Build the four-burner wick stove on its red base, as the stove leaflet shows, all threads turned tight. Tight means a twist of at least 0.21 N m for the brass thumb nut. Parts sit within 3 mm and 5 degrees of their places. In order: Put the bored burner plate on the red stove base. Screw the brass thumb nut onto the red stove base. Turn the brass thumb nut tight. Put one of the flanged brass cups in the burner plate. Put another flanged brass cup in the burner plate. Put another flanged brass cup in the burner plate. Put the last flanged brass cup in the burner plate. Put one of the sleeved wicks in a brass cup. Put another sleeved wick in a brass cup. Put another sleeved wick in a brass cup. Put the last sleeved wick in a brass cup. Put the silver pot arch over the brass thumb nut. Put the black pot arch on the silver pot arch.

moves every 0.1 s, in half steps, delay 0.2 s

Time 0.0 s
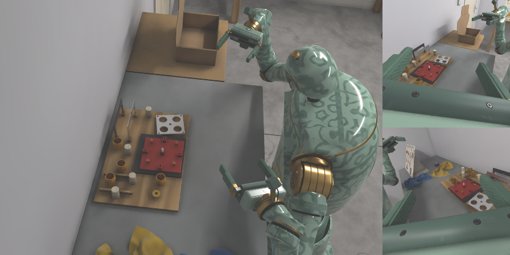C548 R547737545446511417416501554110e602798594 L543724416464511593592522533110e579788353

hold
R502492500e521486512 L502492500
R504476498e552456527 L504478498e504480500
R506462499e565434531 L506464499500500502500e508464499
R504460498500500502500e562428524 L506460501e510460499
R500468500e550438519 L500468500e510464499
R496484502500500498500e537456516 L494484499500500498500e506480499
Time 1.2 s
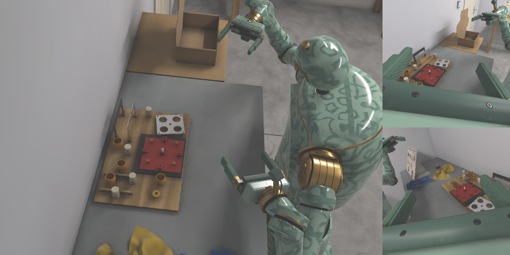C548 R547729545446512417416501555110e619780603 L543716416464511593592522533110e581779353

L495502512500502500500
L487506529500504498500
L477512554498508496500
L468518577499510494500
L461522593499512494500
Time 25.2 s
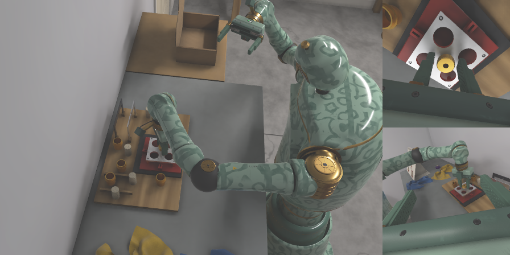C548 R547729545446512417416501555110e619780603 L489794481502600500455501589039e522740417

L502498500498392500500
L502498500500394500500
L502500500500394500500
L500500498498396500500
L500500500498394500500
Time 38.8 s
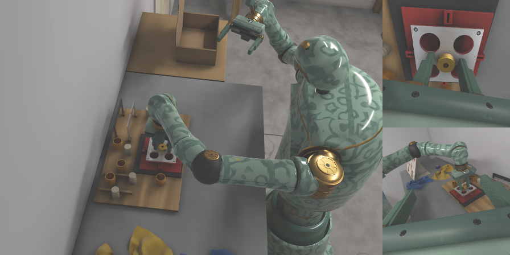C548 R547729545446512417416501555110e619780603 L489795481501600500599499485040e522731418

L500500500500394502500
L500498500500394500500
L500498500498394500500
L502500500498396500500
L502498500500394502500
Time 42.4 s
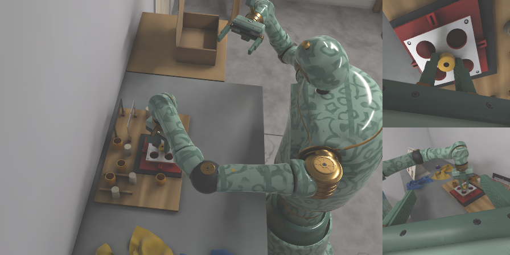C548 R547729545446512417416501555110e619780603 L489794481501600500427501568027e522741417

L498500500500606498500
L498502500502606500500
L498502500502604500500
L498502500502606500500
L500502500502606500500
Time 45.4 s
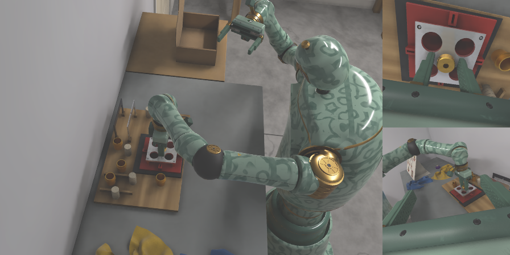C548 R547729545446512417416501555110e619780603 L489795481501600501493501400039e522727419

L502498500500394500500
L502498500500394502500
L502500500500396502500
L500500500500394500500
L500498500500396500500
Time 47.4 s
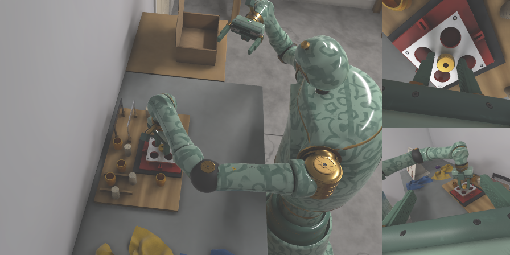C548 R547729545446512417416501555110e619780603 L489795481502600500430501572039e522741417

L500500500498394500500e504526502
L500500500500394500500
L502500500500396500500
L502498500498404500500
L502498500498438500500
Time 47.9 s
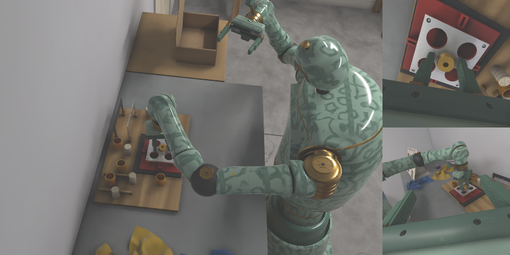C548 R547729545446512417416501555110e619780603 L488795481502600501402502480039e522746417

hold
hold
hold
L500498500500500500461
hold
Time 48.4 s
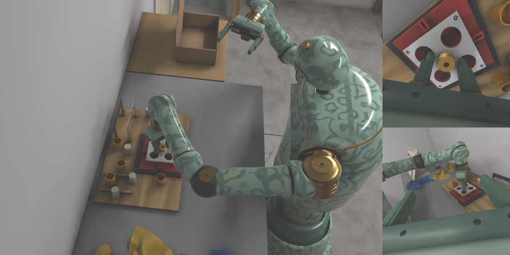C548 R547729545446512417416501555110e619780603 L489795481502600500422501438039e522749418

hold
hold
L500500500502526500500
L500502500502568500500
L500502500502598500500
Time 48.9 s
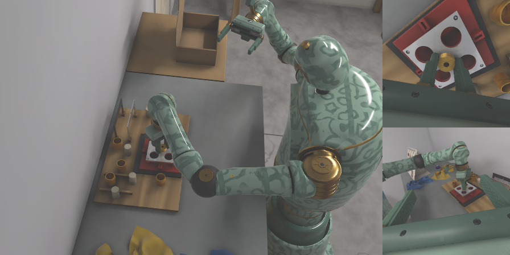C548 R547729545446512417416501555110e619780603 L489795481502600500420501440027e522749418

L500504498500606500500
L500506498500608500500
L500506498500608500500
L500508498500610500500
L500508498502610500500
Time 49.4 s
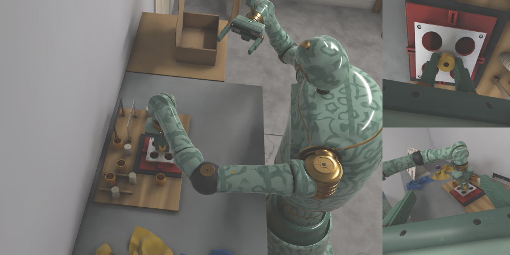C548 R548729545446512417416501555110e619780603 L489795481501600500404501527027e522744417

L500508498502610500500
L500508498500608500500
L500508498500608500500e500494500
L500508500500606500500
L500508500500606500500
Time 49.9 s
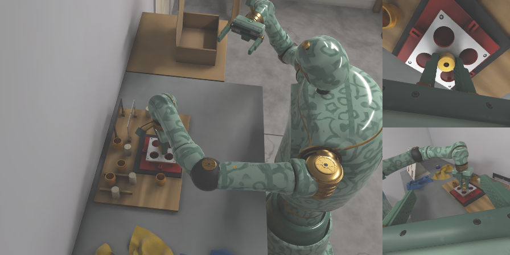C548 R548729545446512417416501555110e619780603 L489795481501600500473500596027e522738417

L500508500500608498500
L500508500500610498500
L500508500502608498500
L500508500502608498500
L500508500502608498500
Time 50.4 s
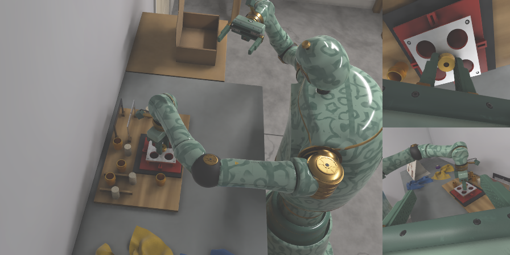C548 R548729545446512417416501555110e619780603 L489795481501600500568500573027e522734417

L500508500500584498500
L500508500500542498500
hold
hold
L502508500500524498500
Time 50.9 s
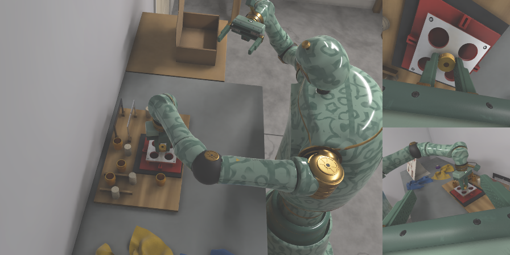C548 R548729545446512417416501555110e619780603 L489795481501600500599499514027e522731418

L502508502500548498500
L502508502500558498500
L502508502500554498500
L502508500500536500500
hold
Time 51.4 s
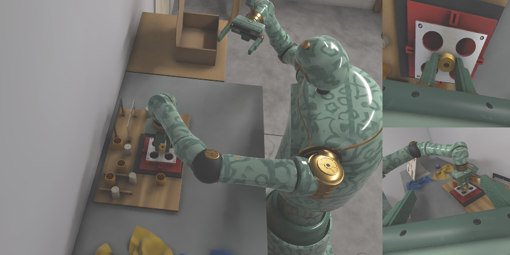C548 R548729545446512417416501555110e619780603 L489795481501600500599499483028e522730418

hold
L502504500
L502500500500502498512
hold
hold
hold
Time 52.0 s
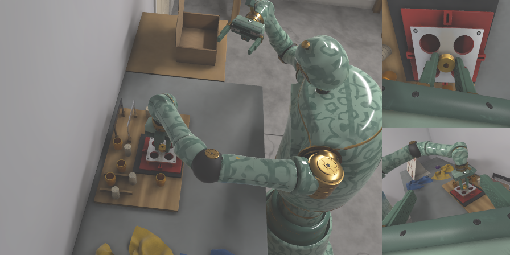C548 R547729545446512417416501555110e619780603 L489795481501600500596499473033e522730418

L500496500
L500480500
L500466498502496502500
L501470488506488503500
L500482478508482503500
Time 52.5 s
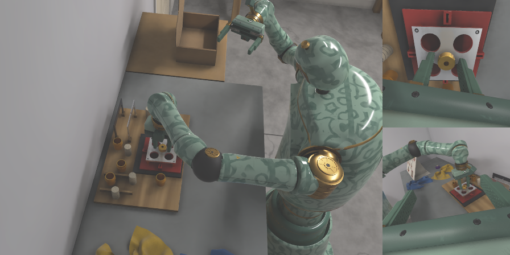C548 R547729545446512417416501555110e619780603 L489792481501600500596499472040e522729418

L500492478512474503500e498514456
L499498486514470505500
L499500486514468505500
L499500486514468505500
L500500482514466505500
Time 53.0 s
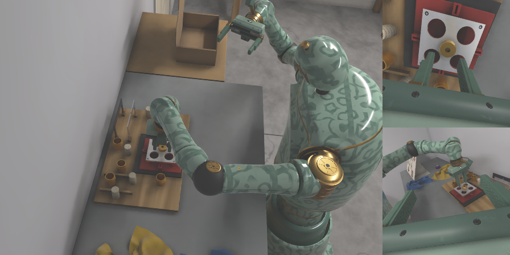C548 R547729545446512417416501555110e619780603 L488789477496599509600504494040e523729408

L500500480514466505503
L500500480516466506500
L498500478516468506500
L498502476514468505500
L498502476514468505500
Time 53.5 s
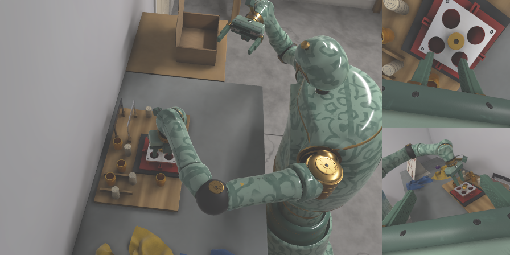C548 R547729545446512417416501554110e619780603 L488789472486597520596509527043e525733396

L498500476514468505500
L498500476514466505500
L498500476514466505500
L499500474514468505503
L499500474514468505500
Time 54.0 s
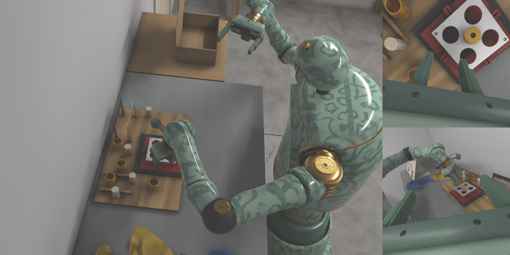C548 R547729545446512417416501554110e619780603 L487789465473593525582508556043e528738385

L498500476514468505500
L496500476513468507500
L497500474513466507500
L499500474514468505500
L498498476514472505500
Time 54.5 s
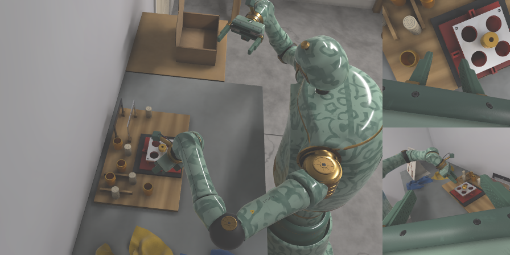C548 R547729545446512417416501554110e619780603 L487790458460588526561504579046e533742376

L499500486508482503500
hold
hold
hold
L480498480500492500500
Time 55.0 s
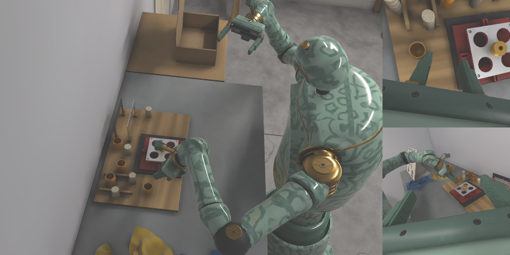C548 R547729545446512417416501555110e619780603 L486790454453584525546499589046e536744372

L458500460500484502500
L450500455500484502500
L456500457500484500500
L475498473500490500500
hold
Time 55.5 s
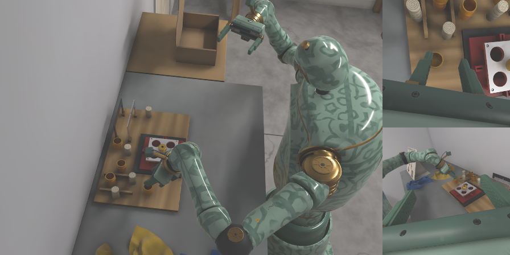C548 R547729545446512417416501555110e619780603 L478790446450584520537500593046e537744371

hold
hold
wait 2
L500516500
L500532500
L500534498
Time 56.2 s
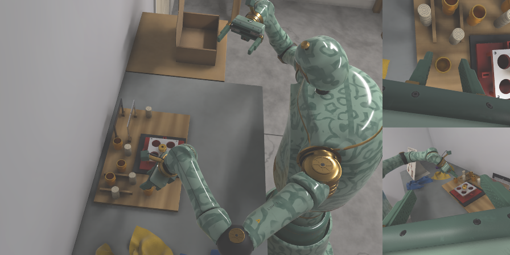C548 R547729545446512417416501555110e619780603 L476790444449584519534500594046e538744370

L500528498500500500495
L500516500
hold
L502500500
L502500500500500502460
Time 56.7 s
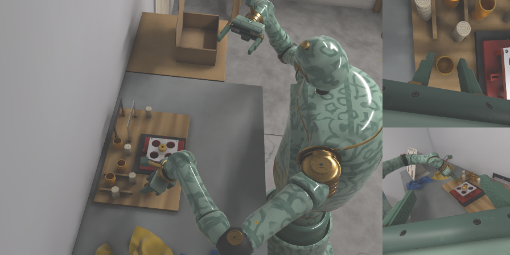C548 R547729545446512417416501555110e619780603 L476797443449584518534500594041e538748370

hold
hold
hold
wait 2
L500468498
L502438502500502500500
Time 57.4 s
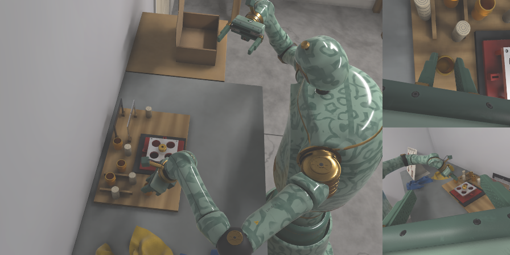C548 R547729545446512417416501555110e619780603 L476797444449584518534500594030e538748370

L516426526500506500500e489458511
L531436553500510500500
L545458577500510500500
L551484590500510500500
L553498592500510500500
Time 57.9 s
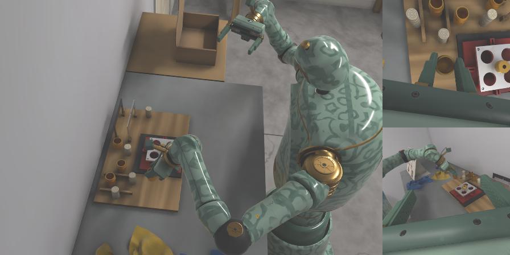C548 R547729545446512417416501555110e619780603 L480783451450584521539500592030e536741372

L552504588500510500500
L540512566500508500500
L524520541
L512516517
L504504504
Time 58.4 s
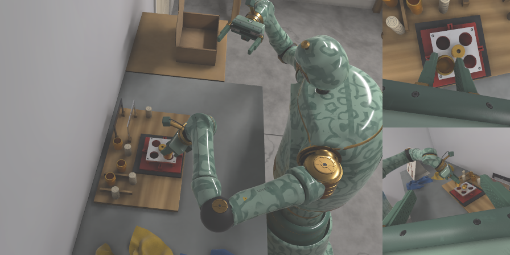C548 R547729545446512417416501555110e619780603 L492784473452584524546501589030e528740387

hold
hold
L500502500
L500504500
L500508500
L500510500
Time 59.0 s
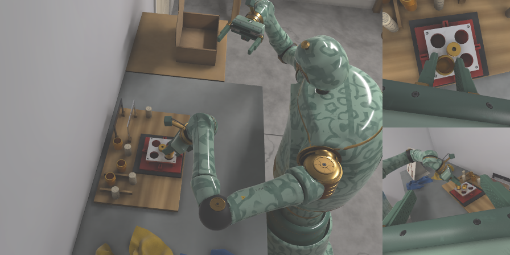C548 R547729545446512417416501555110e619780603 L492786475452584525546500589030e527741390

L500516498
L502522498
L502526500
L502524500
L500512500
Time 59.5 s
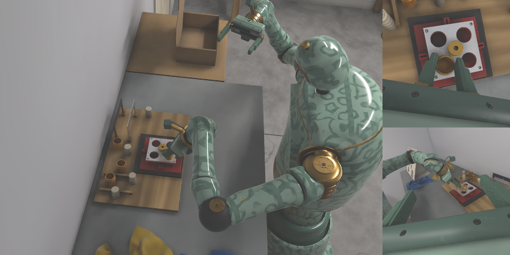C548 R547729545446512417416501555110e619780603 L492790475452584525546500589030e527744389

hold
hold
L502500500500500500511
hold
hold
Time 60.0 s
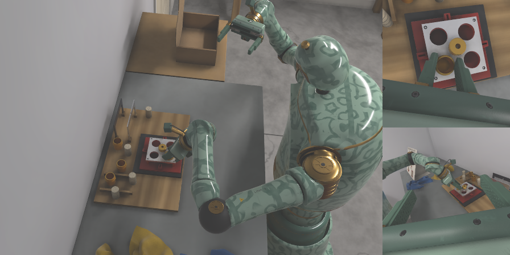C548 R547729545446512417416501555110e619780603 L492793475452584525546500589030e527746390

hold
L498484498500498500500
L496458498500494500500
L475454493500488500500
L435470487500480502500
L405492483502472502503
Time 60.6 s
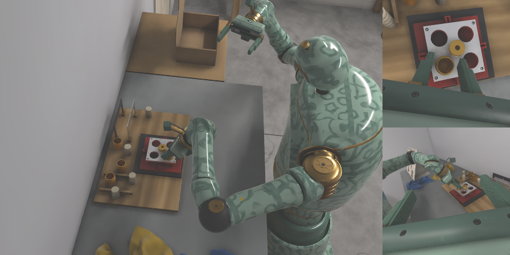C548 R547729545446512417416501555110e619780603 L492789474451584524544500590041e527744390

L393506481502472504500
L389512481500472504500
L389514481500472504500
L405512483502476504500e490500539
L431510485502482504500e493490531
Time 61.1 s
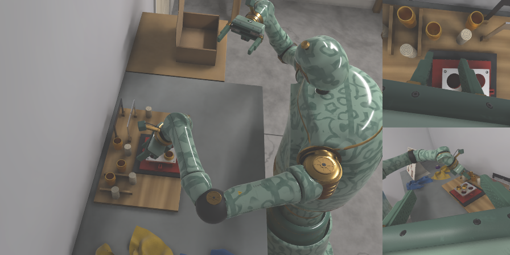C548 R547729545446512417416501555110e619780603 L468787470446583512522500598044e525743396

L459504492500490504503e496488522
L482500496500496502500
hold
hold
hold
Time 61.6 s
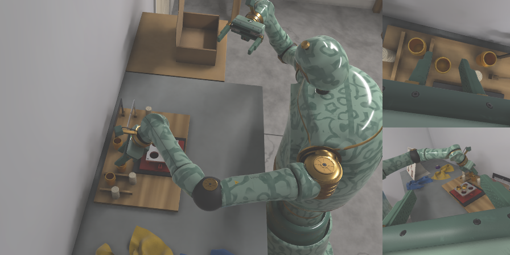C548 R547729545446512417416501555110e619780603 L452790466444582504508500600047e523742404

hold
hold
L500516500
L500532498
L502534498
L502526500500500500494
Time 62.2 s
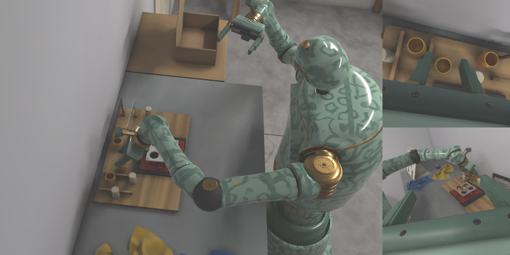C548 R547729545446512417416501555110e619780603 L452792466443582504508500600047e523742404

L502516500
hold
L500500498
L500500500500500500460
hold
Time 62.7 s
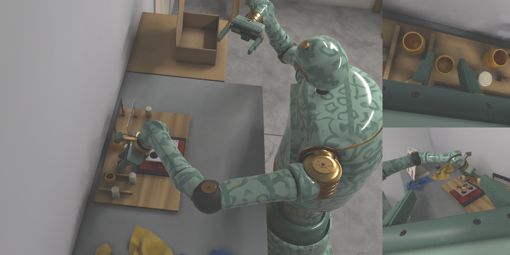C548 R547729545446512417416501555110e619780603 L452797466443582504508500600041e523746404

L502498500
hold
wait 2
L500472498500498502500
L504444500500496502500
L521430506500494500500
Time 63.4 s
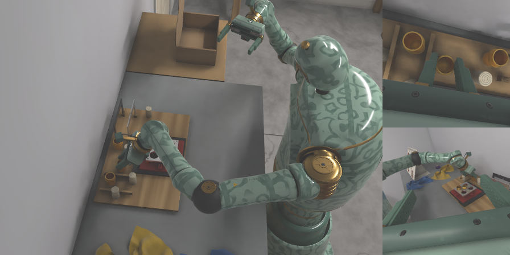C548 R547729545446512417416501555110e619780603 L452797466444582504508500600029e523746404

L543432512500492500500
L568452519500490500500e500454498
L586482523500490498500e502456500
L590498525500490498500e501458510
L584506524498490498500e500466520
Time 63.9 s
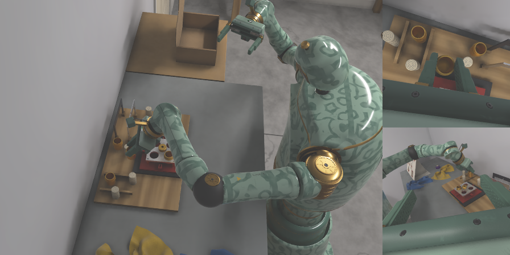C548 R547729545446512417416501554110e619780603 L463782469442582501501500600029e523735403

L563516516e498486520
L539522510e499500510
L520516506
hold
hold
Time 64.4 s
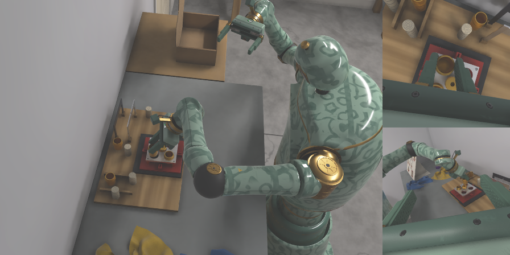C548 R547729545446512417416501555110e619780603 L479785475443582497496501600029e523729406

hold
L500502498
L502504498
L502508500
L502512500e500496502
L500518500e500496504
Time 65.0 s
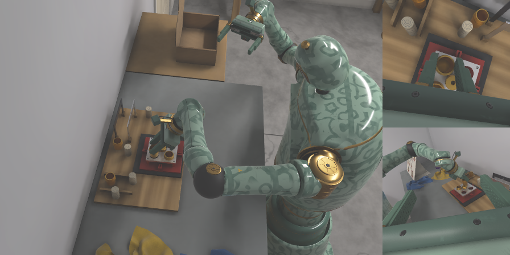C548 R547729545446512417416501555110e619780603 L479786475444582497496501600029e523730406

L502522500e500500504
L502524500
L502522498
L502512500
L500502500
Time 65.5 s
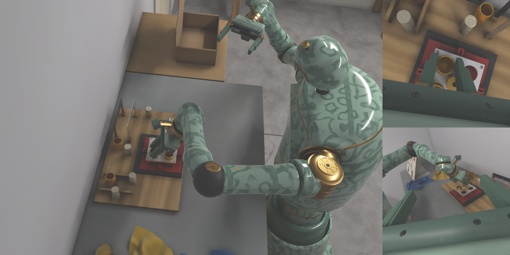C548 R547729545446512417416501555110e619780603 L479792475443582497496501600029e523730407

hold
hold
L500502500500500500511
hold
hold
hold
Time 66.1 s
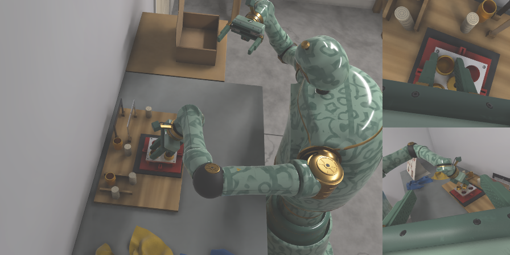C548 R547729545446512417416501555110e619780603 L479793475443582497496501600032e522732407

L502494498
L498474498
L489456493
L458462474
L426482452500500500503
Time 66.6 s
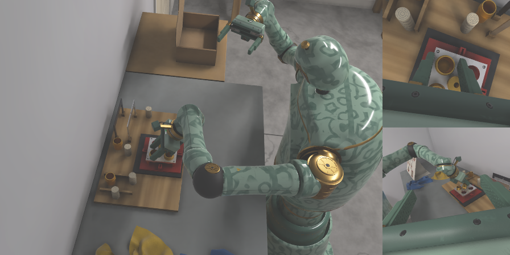C548 R547729545446512417416501555110e619780603 L479791475443582497496501600040e523731407

L409494443
L405496442
L407498445500498502500
L409502445500498502503
L426514454502500502500
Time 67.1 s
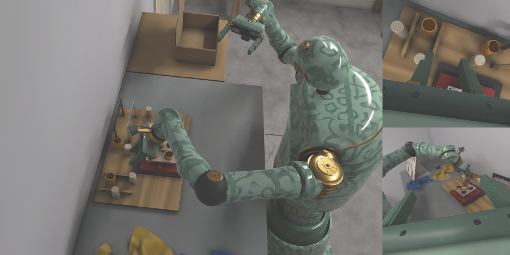C548 R547729545446512417416501555110e619780603 L461786463444583497496501600043e524731401

L449522469
L474514483
hold
L502500500
hold
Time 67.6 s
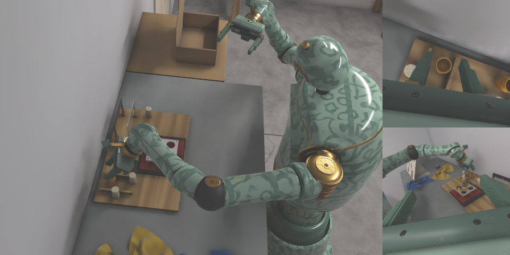C548 R547729545446512417416501555110e619780603 L444790452443582497495500600046e523736400

L500500500
hold
L502508502
L502524502
L500532500
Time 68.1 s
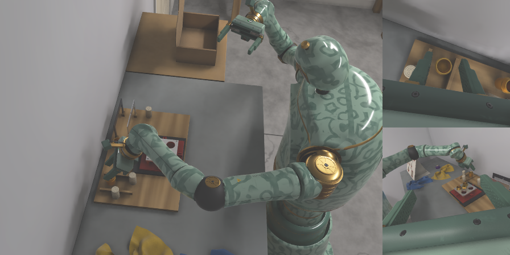C548 R547729545446512417416501555110e619780603 L444790452443582497495500600046e523736400

L500532500
L502522500500500500494
L502510500
hold
hold
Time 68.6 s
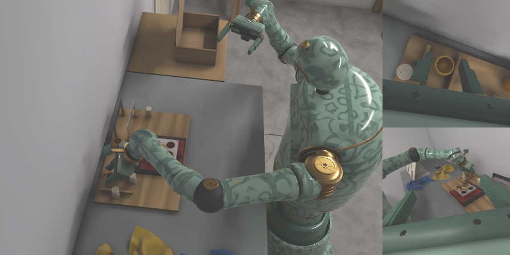C548 R547729545446512417416501555110e619780603 L444797452443582497495500600040e523740401

L500500498500500500460
hold
hold
hold
hold
hold
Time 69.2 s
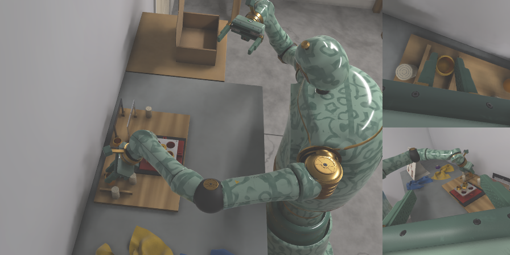C548 R547729545446512417416501555110e619780603 L444797452443582497495500600030e523740401

L502470498500498500500
L502438498500496500500
L506410503500494502500
L515406510498492500500
L540422524498490500500
L564450543500490500500
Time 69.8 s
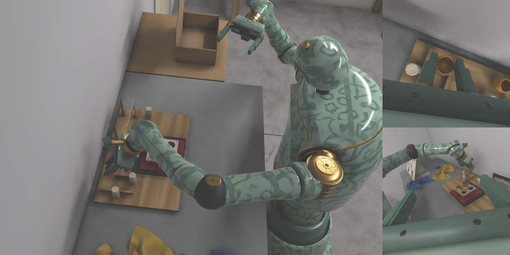C548 R547729545446512417416501555110e619780603 L445784452443582495492500600030e523734401

L579474552500490500500
L587492555500490500500
L589500557500490500500
L589502557500488498500
L587500557498490498500
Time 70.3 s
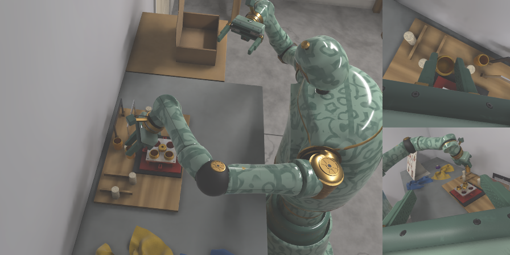C548 R547729545446512417416501554110e619780603 L463774465443582490483500599030e524724404

L587502557498490500500
L587506557500490500500
L581512552500490500500
L563524538500492500500
L542536526500494498500e501510534
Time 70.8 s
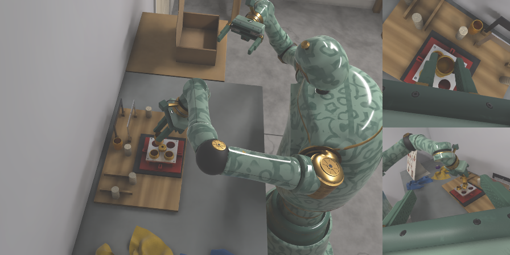C548 R547729545446512417416501555110e619780603 L486775481444582484473500596030e524719417

L523544514e500512524
L510542505e501506514
L504526500e500504504
hold
hold
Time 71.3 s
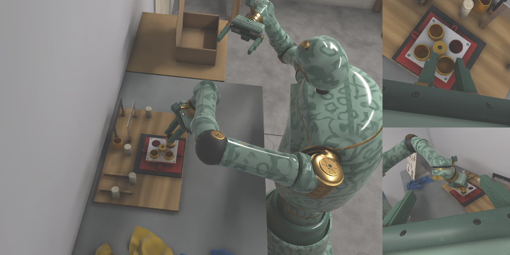C548 R547729545446512417416501555110e619780603 L494785486446582482470501595030e524721426

hold
L500500500
L500504500502500500500
L502508500
L502510500
L502518500
